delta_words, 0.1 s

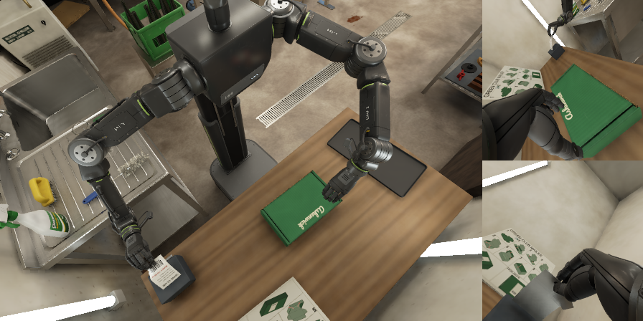R -377 788 8, 54 48 -69, 29 -88 -38, 0, tips 13 33 104, 18 42 105, 3 43 105, -10 38 102, -23 40 92. L 248 785 249, 6 100 -2, 80 -3 59, 68, tips 12 1 104, 18 -79 105, 3 -80 105, -10 -80 102, -23 -79 90. Base. Camera 945, -9 90 43, 99 10 0

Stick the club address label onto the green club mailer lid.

R right 43 up 26 away 17 tipaway 0t501509497i499494498m500498499r500500500l500501500 L right 0 tipaway 0 open 1t500501500i500500500m500500500r500500500l500499500 B500500500
